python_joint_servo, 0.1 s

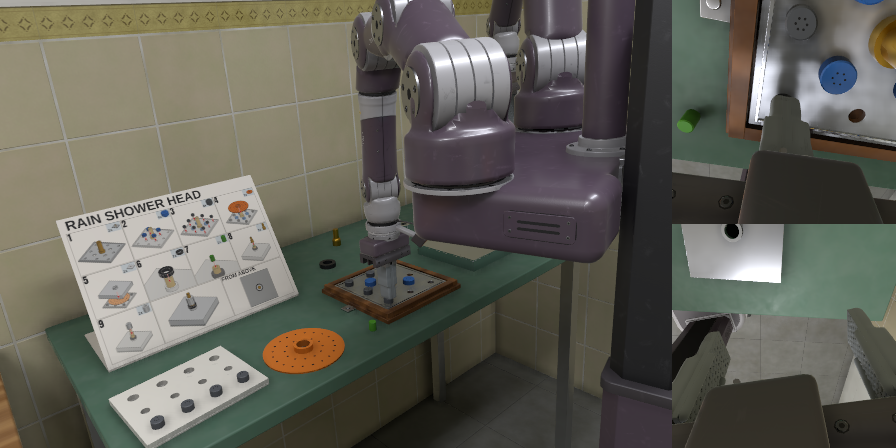R joints 56 10 29 99 0 42 -57, 263 -491 316, 1 0 -100, 0 -100 0, 94. L joints -41 58 25 88 -1 9 28, 338 -55 40, 0 1 -100, -25 -97 -1, 0. Torso joints 858. Base. Camera -211 756 510, 61 -73 -31, -79 -61 -10
right.servo_j([0.983, 0.178, 0.502, 1.731, 0.009, 0.728, -0.989])
right.gripper.move(0.094)
left.servo_j([-0.722, 1.019, 0.443, 1.537, -0.020, 0.149, 0.494])
left.gripper.move(0.000)
torso.move(0.858)
base.move(0.000, 0.000, 0.000)

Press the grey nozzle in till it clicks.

right.servo_j([0.981, 0.184, 0.501, 1.725, 0.008, 0.730, -0.986])
left.servo_j([-0.721, 1.058, 0.443, 1.504, -0.020, 0.143, 0.493])
